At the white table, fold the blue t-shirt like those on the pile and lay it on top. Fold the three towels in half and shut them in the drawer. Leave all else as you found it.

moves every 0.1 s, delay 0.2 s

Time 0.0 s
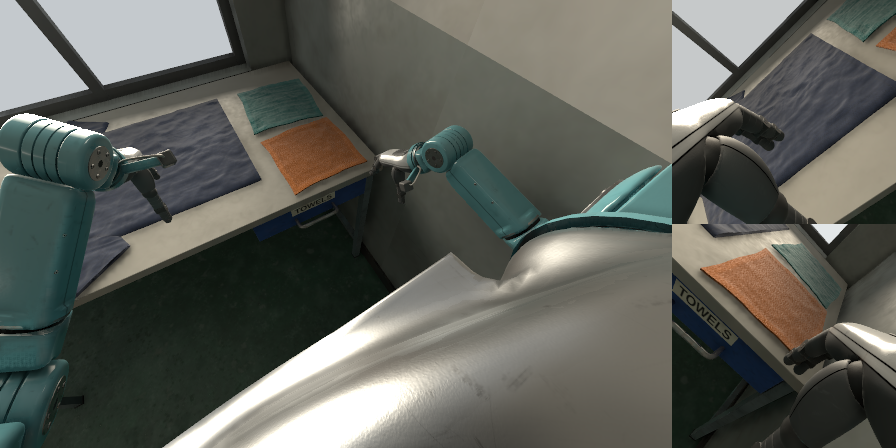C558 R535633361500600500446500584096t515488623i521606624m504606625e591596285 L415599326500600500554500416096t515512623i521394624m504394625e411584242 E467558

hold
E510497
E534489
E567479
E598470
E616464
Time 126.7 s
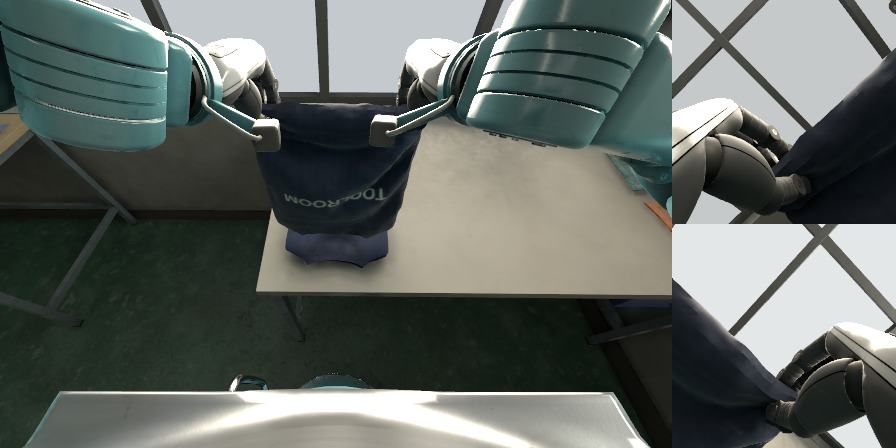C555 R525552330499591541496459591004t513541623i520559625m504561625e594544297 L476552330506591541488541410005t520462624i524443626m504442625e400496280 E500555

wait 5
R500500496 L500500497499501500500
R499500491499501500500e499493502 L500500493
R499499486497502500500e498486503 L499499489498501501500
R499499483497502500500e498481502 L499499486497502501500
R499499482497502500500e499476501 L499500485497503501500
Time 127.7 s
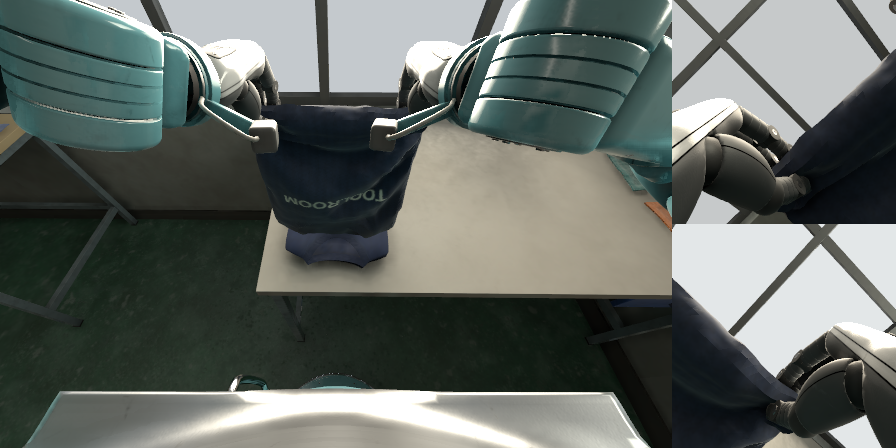C555 R525552328499592540497460591004t513541623i520559625m504561625e594543297 L476552329506592540487540409005t520462624i524443626m504442625e400496280 E500555

R499500483497502500500e499473500 L500500485497502501500
R499500486497501500500m501492497e499477499 L500500488497502500500
R500500490498501500500e499484499 L500500493498501500500
L500500496
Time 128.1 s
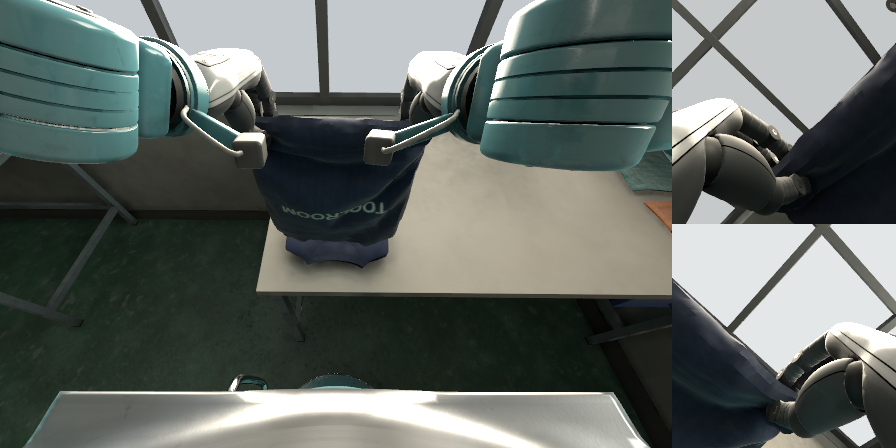C555 R524552321500593536500464593004t513541623i520559625m504561625e593533298 L476552322506593536484536408005t521463624i524443626m504442625e399495278 E500555

R500500499499500500500m500492497
L500500500
hold
hold
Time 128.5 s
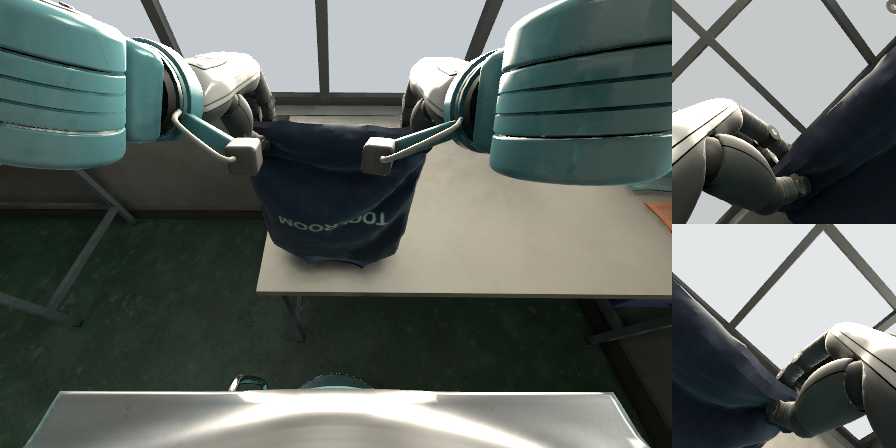C555 R524552318500594535500465594004t513541623i520558625m505561625e593530298 L476552320506594534483535408005t521463624i524443626m504442625e398494277 E500555

R500502500 L500502500
R500508500e500506502 L500508501499501500500e499508501
R500514500e499510504 L500514501e499514502
R500513501e499510504 L500513501500500500500e499515502
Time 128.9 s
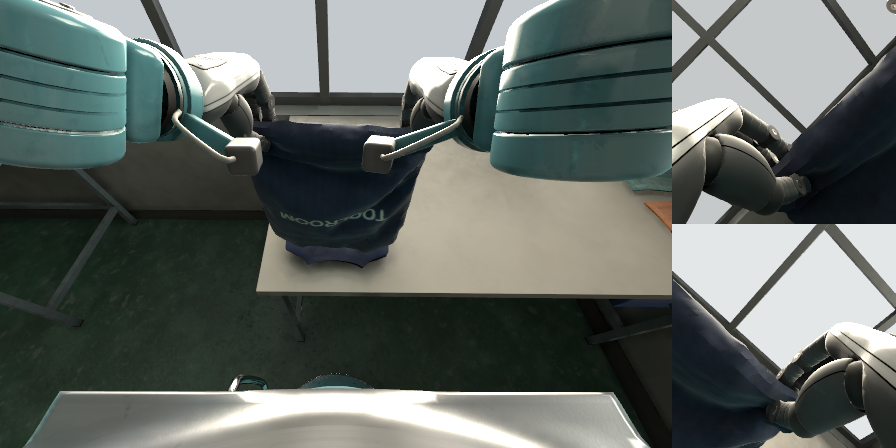C555 R524553318500594534500466594004t513541623i520558625m505561625e593530298 L476553320506594534483535408005t521463624i524443626m504442625e398494277 E500555

R500506500e499504502 L500506500
Re500499500 L500500499
hold
hold
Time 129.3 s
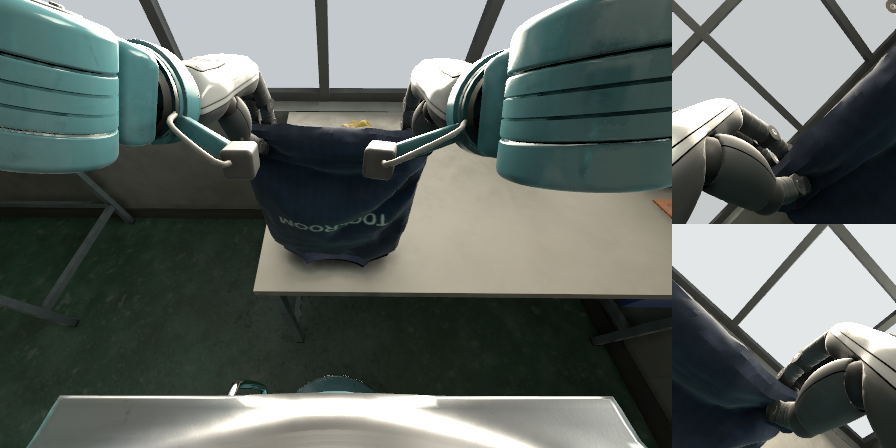C555 R524552316500594534500466594004t513541623i520558625m505561625e593528297 L476552318506594533483534407005t521463624i524443626m504442625e398494276 E500555

hold
R500500500
hold
hold
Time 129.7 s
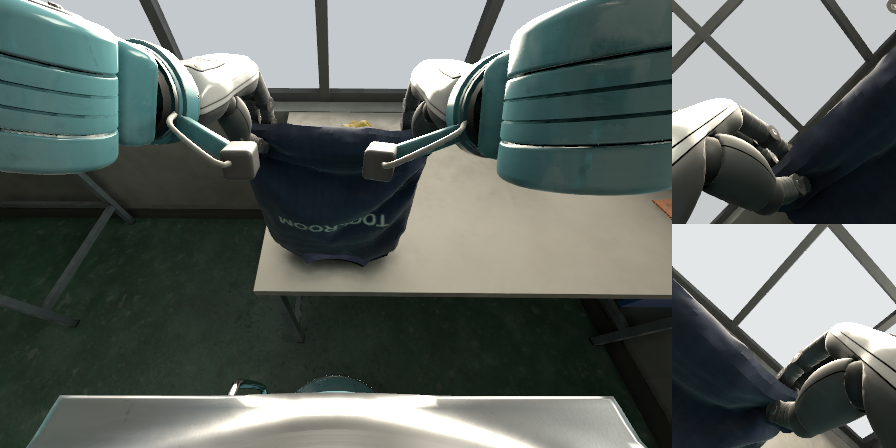C555 R524552316500594534500466594004t513541623i520558625m505561625e593528297 L476552319506594533483534408005t521463624i524443626m504442625e398494276 E500555

hold
hold
hold
hold
